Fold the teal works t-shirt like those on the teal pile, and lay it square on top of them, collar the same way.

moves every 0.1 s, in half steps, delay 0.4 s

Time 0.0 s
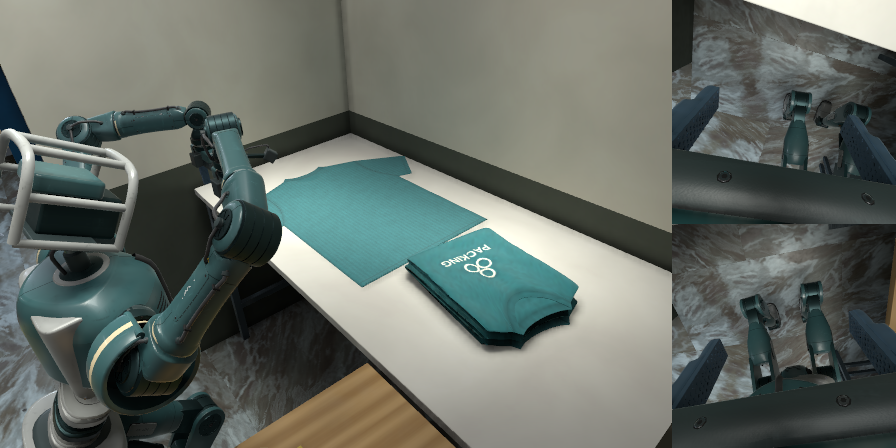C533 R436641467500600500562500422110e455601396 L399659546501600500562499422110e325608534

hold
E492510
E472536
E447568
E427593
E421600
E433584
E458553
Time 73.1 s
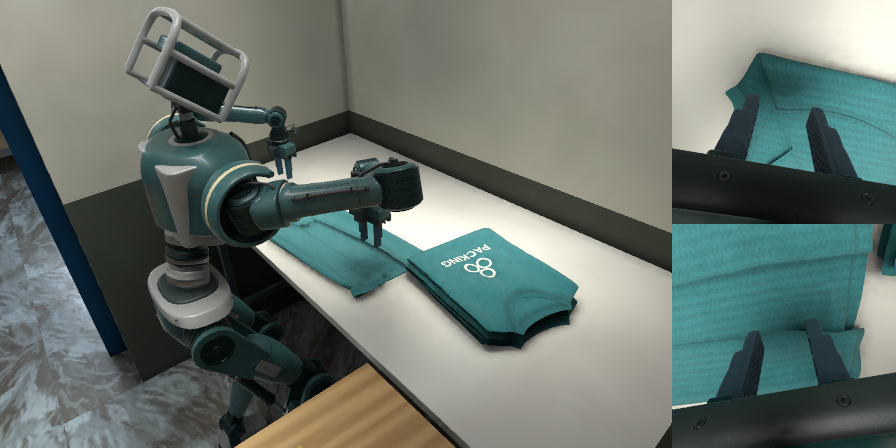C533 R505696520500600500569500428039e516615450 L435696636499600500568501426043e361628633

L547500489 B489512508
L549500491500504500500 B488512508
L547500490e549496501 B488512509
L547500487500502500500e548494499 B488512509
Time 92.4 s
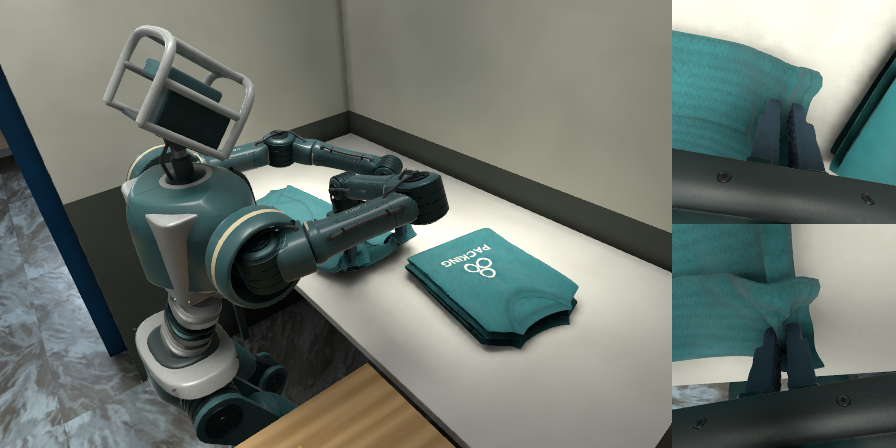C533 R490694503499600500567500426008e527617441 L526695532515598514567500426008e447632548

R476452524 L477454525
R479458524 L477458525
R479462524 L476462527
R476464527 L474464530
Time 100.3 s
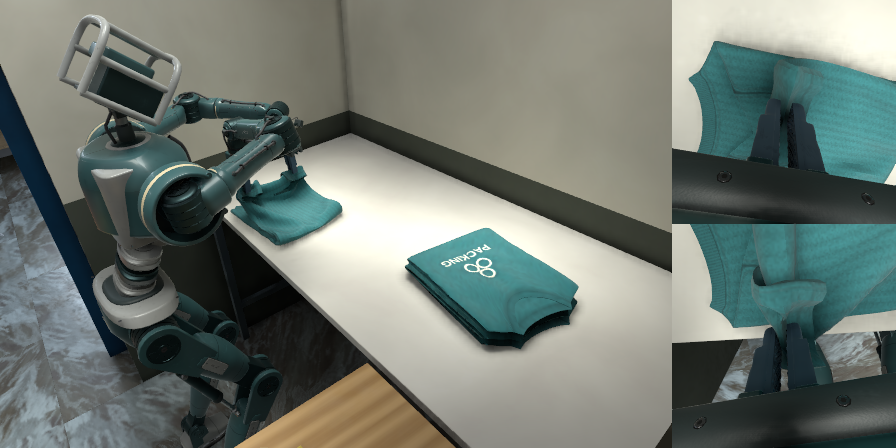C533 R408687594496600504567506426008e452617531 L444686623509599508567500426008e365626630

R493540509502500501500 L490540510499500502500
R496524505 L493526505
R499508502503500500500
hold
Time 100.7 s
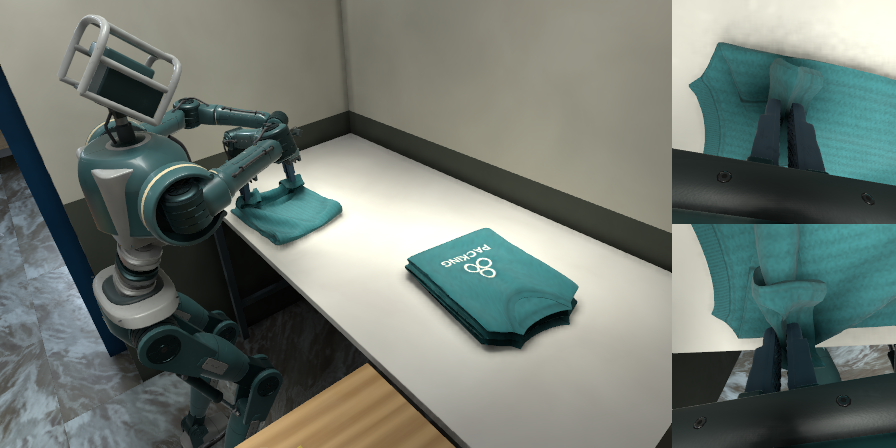C533 R405697598494600506567508426008e449623534 L441696626507600507567500426008e363631631

hold
hold
hold
hold
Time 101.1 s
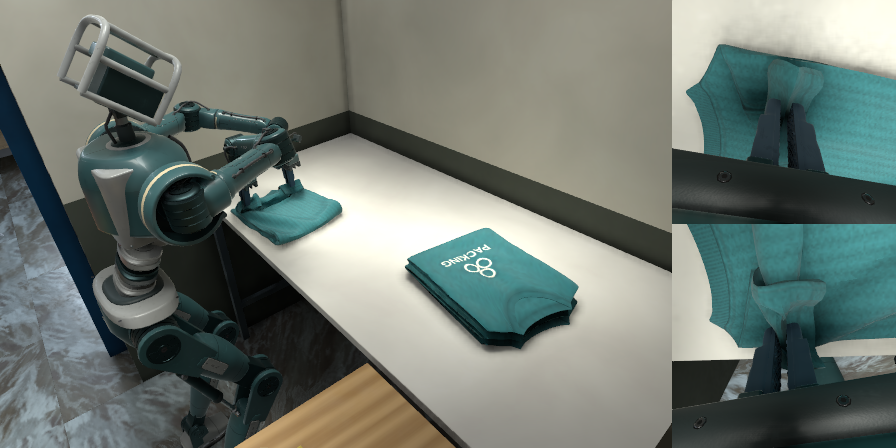C533 R404702599494600506567509426008e447627535 L440701627507600506567500426008e362633631

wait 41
R501510498 L500510500502500504500
R501518498 L501520498504500508500
R501522498500500503500 L501522498504500508500
R501518498 L501518498505500507500
R501514498502500501500 L501514498507500508500
R501510498502500501505 L504510498507500508504
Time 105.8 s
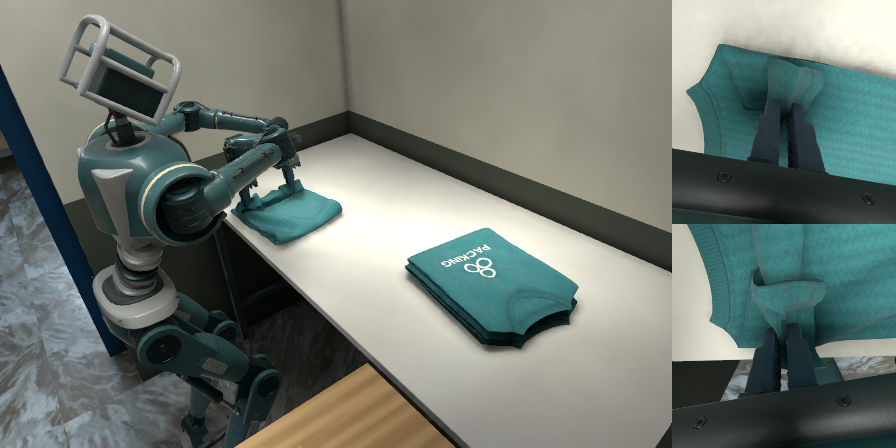C533 R405702599495600507567509426008e448627535 L440701627506600507567501426008e363634631

R502506497502500501500
R502500497502500501513 L502500497503500502516e508492496
R502498497503500502500e509494495 L502498497503500502500
R504496495503500502517e511494493 L504496495503500502516
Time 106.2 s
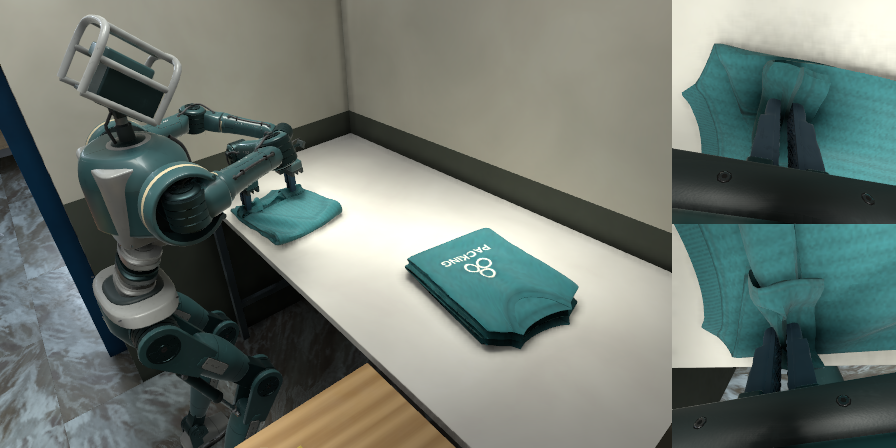C533 R405706598493600507567510426008e448629535 L440705626500599511567508426008e367635629

R507496495502500501500e512496492 L504498495
R504498495503500502516e511498493 L504498495502500501517
R502498497e509496492 L504496495503500502500
R504496495500500503516e507498495 L504496495503500502517
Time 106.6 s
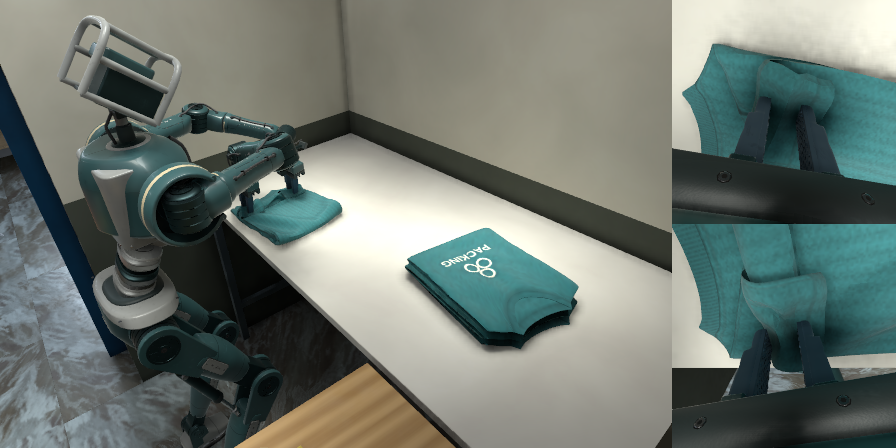C533 R405707598492599509567512426025e450629534 L441706626497599513566512426024e370634627

R504496495500500503500 L505496497
R502496497503500502517 L505496497502500501516
R501498498503500502500 L502496497503500502500
R501500498503500502500
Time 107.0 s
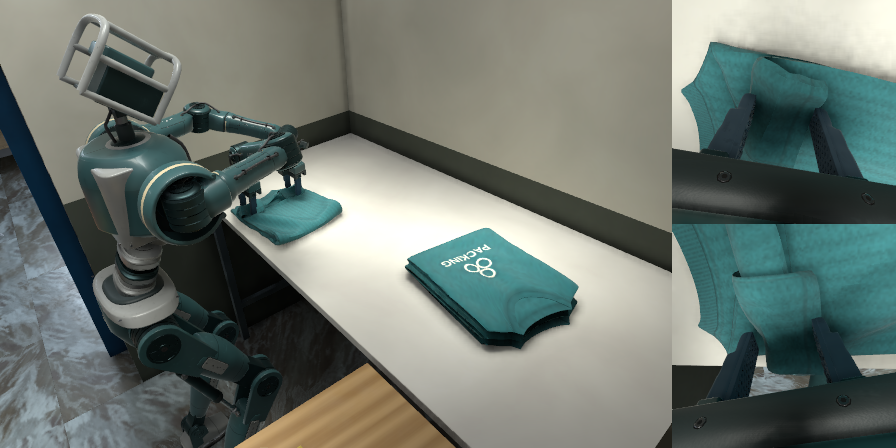C533 R406706597491599511566514427050e452628532 L442705625495599515566514427050e372633626

R500504500503500502500 L499502502502500504500
R499506502505500504500 L499506502503500505500
R499508502503500505500 L499510502506500505500
R498508503503500505500 L498508503506500505500
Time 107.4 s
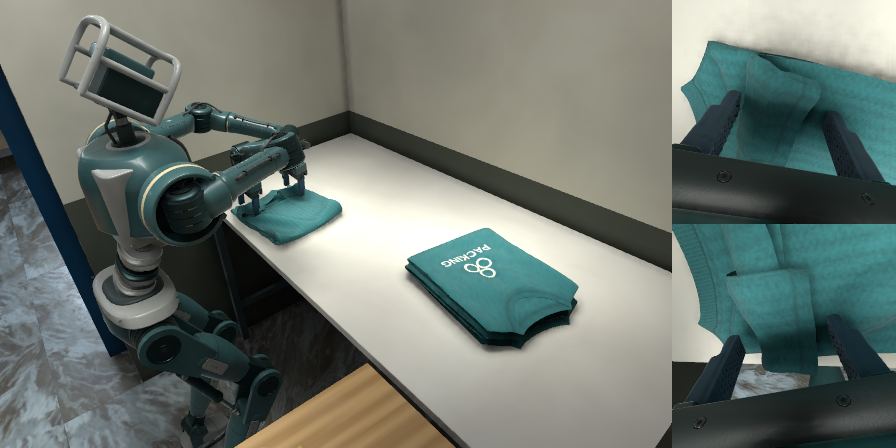C533 R407705596489599512566516427075e454628531 L443704624494598516566516427074e373633626

R495506506505500504497 L495506506505500504497
R492502507 L493502509503500502500
R490500510503500502500 L488500511503500502496
R487500513503500502495 L486500514503500502496
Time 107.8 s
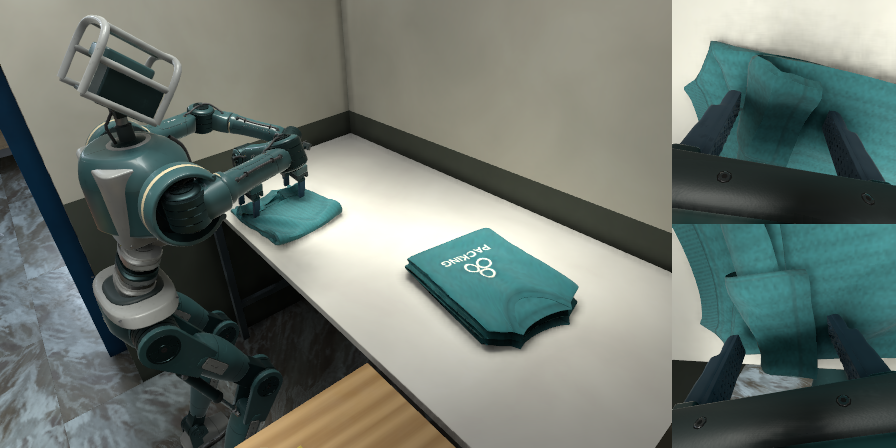C533 R407707596486598515565521427075e455629529 L442706624491598519566521427074e375633624

R485500516503500502500 L483500518
R483500518503500502500 L482500519502500501500
R481500521503500502500 L481500521503500502500
R481498523503500502495 L480500525503500502495
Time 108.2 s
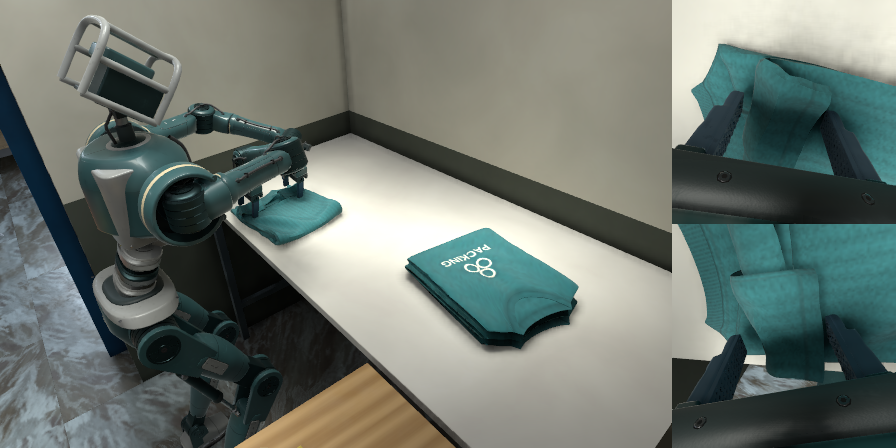C533 R406707598484597517565523428072e455631530 L441706626489597522565524428070e375634624

R479498524503500502500 L477500525503500502500
R479500524503500502500 L476500527503500502497
R477500525503500502500 L476500527
R479500527503500502495 L475498528502500504500e480490509
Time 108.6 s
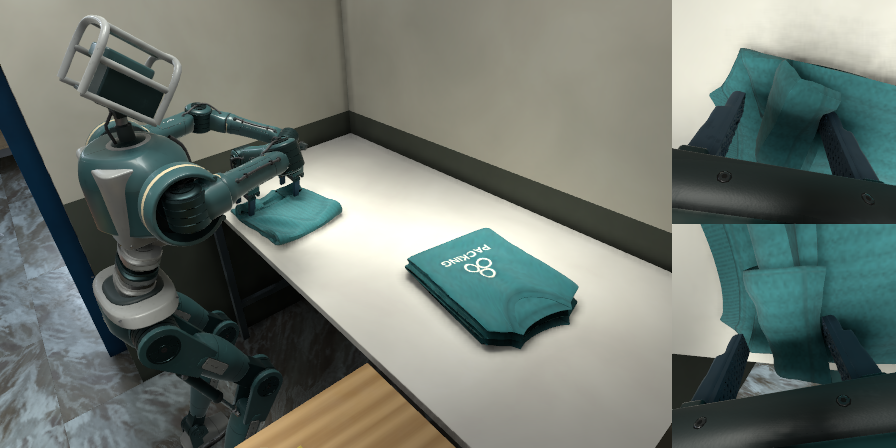C533 R402707602482596520565527428067e452632532 L437706630487596524565527429067e372633626

R477500525 L475500528
R479500524503500502500 L476500527503500502495
R479498524 L474500526503500502500
R479500524503500502495 L477500525503500502500
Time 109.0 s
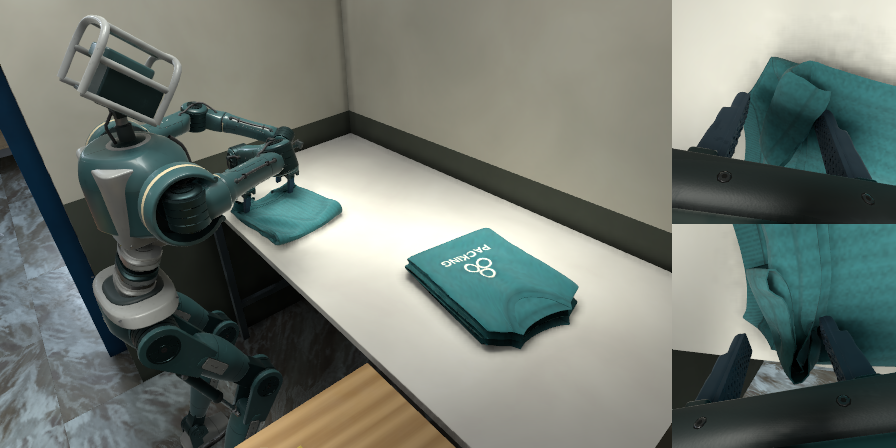C533 R397707607480596522564529429062e448634535 L432706636486595526564529429060e368633629

R480500522503500502500 L479500524503500502500
R481498521503500502500 L480498522503500502495
R483498518503500502500 L481498521
R485500516503500502495e486516504 L483500518502500501500
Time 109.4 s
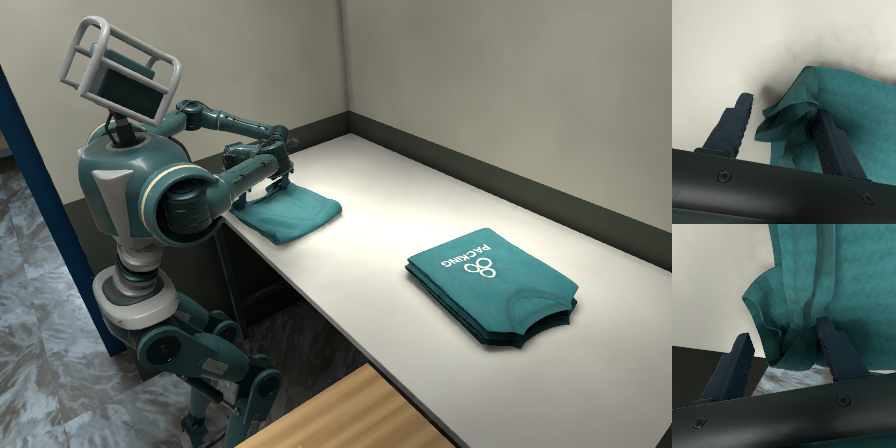C533 R393707612479595523564532430057e442636538 L427706642484595528564532430055e364632630

R486498514503500502500e490532500 L488500516503500502500
R490498513503500502500e491544495 L490498513503500502495
R495500509503500502500e495528496 L494498508503500502500
R496498505e498516496 L495500503
